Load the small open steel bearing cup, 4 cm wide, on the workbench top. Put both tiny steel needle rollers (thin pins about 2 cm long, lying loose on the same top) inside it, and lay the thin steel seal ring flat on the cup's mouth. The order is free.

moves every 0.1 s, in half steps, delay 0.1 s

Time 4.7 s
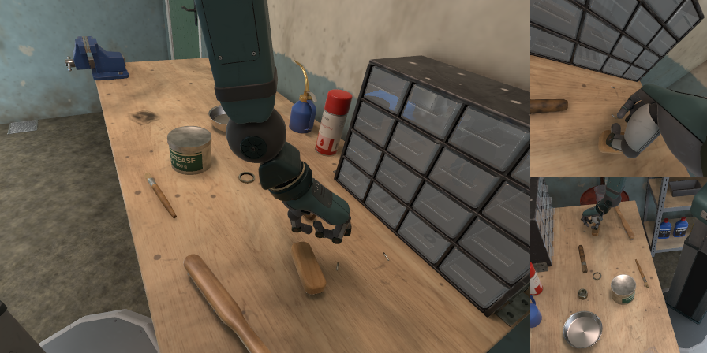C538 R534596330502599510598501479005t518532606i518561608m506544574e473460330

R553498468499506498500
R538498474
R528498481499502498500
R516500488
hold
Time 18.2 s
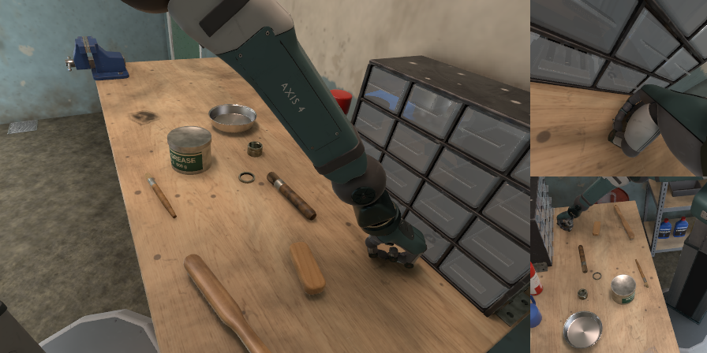C538 R570612333502599511598500481000t518537605i520551606m507544570e474502332

Ri500498499m500500497
Rt500502499m500500497
Rm500500497
hold
hold
hold
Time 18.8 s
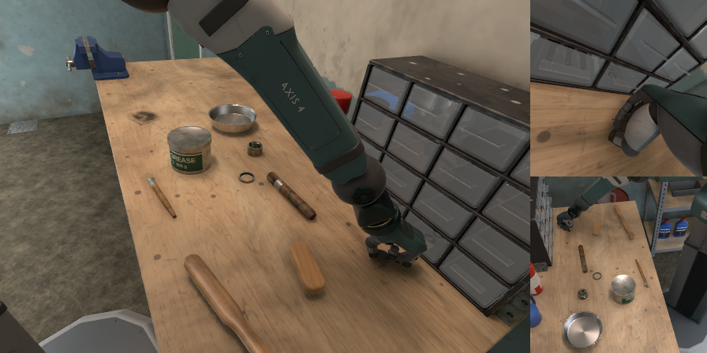C538 R570612333502599511598500481000t518538605i519551607m507544565e474502332

hold
R500498500
R500492500
R500486500t500502500i500498500
R500480500t500501500i500499500m500500501
R500474500
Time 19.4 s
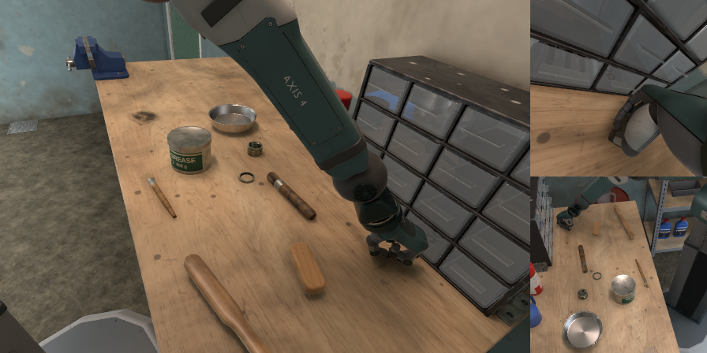C538 R570610333502599511598500481000t518538606i519551607m507544565e474499332

R500466500i500498499m500500502
R500460500
R500458500
R500468500t500502499m500500501
R500484500
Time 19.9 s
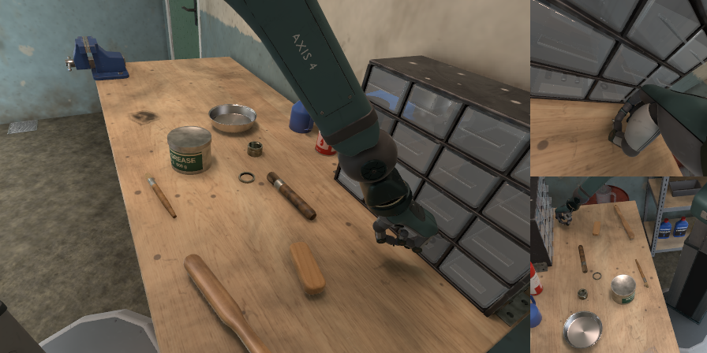C538 R570600333502599511598500481000t518538606i519551607m507544567e476488332

hold
hold
R488500517500498500500
R473500535500494500500
R459498553500492500500
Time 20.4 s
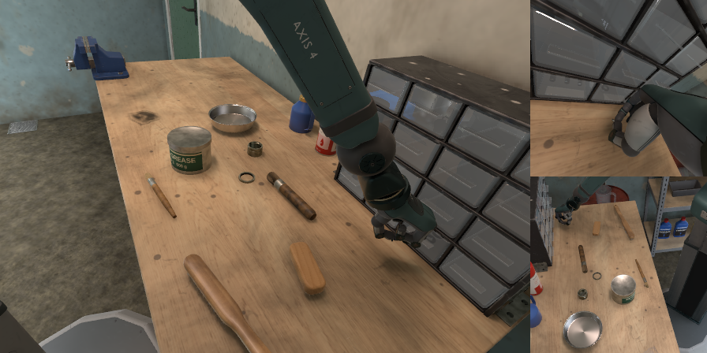C538 R568599335502599511598500482000t518538606i519551607m507544568e476485332

R449500565500488500500
R441500574500486500500
R437500579500486500500
R436500582501484502500
R436500585500484503500
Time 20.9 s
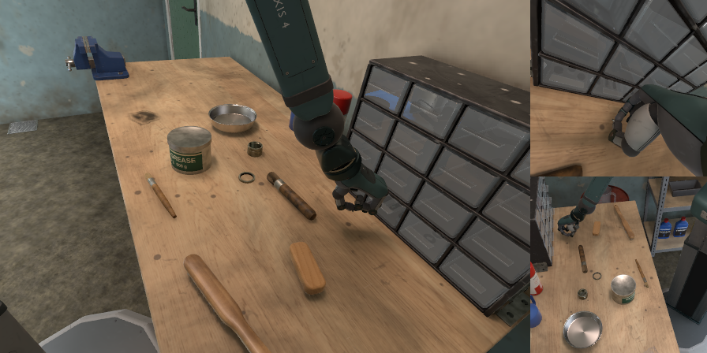C538 R553599354501599511600499494000t518538606i519551607m507544568e476474341

R436500585500482503500
R436500585500482500500
R436500585500482500500
R436500585500482500500
R436500585501482502500
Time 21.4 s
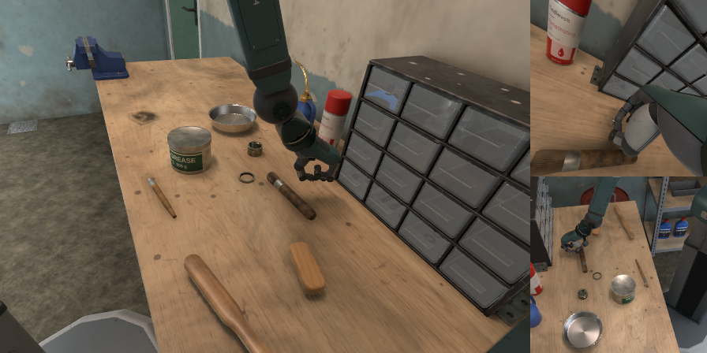C538 R536599376499599510599500511000t518538606i519551607m507544568e473467354

R436500585501480502500
R435500583500480500500
R433500585500480500500
R436502585500480500500
R438504584500480500500
